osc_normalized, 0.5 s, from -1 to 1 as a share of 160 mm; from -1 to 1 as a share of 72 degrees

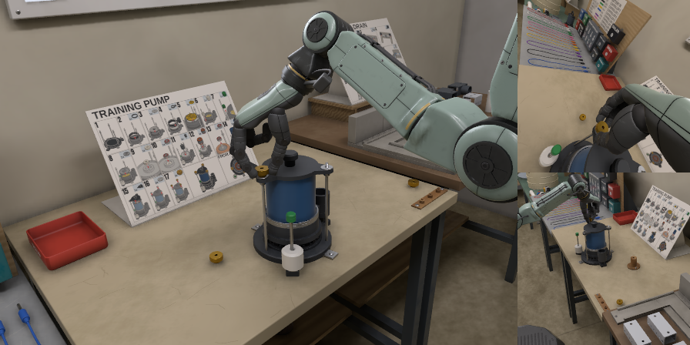R 526 116 202, -1 0 -100, 64 77 0, 17, tips 17 38 148, 31 73 149, 9 75 149, -13 49 72. Base. Camera -97 508 516, 78 -48 -40, -54 -84 -6

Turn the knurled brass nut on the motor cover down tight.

[0.001, 0.001, -0.002, 0.002, 0.003, -0.525, 0.97, 0.006, 0.000, 0.001, 0.000, 0.000, 0.000, 0.000, 0.000, 0.000, 0.000, 0.007, -0.021, 0.000, 0.000, 0.000]
